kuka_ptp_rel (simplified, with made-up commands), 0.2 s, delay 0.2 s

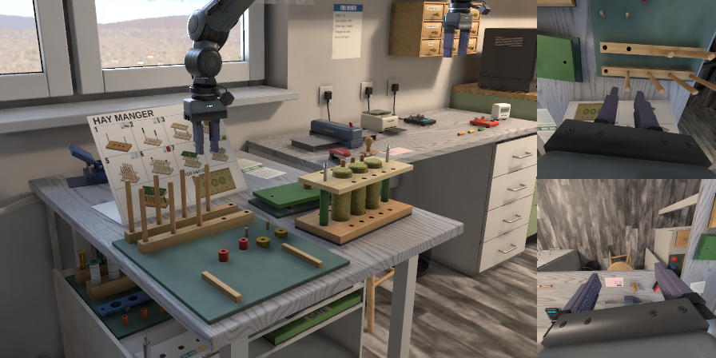R joints 64 73 -85 143 -84 -20 158, 254 -299 1152, 0 0 -100, 0 100 0, 94. L joints 64 51 -111 47 -47 14 82, 467 561 952, 0 -1 -100, 23 97 -1, 30. Torso joints 685. Base. Camera -493 1309 1253, 67 -68 -30, -71 -71 0

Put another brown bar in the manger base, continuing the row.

R: PTP_REL {A1 0.01, A2 0.08, A3 0.01, A4 0.02, A5 -0.01, A6 0.03, A7 -0.05}
L: PTP_REL {A1 -0.04, A2 -0.07, A3 -0.02, A4 -0.08, A5 0.04, A6 0.05, A7 0.01}
